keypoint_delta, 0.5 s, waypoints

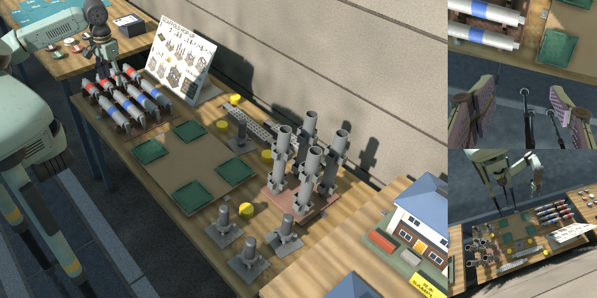R -403 761 1162, 0 100 0, 80 0 -60, 66. Base. Camera 1770, 0 69 72, 100 0 0

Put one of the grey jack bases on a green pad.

R500500500 B509426532
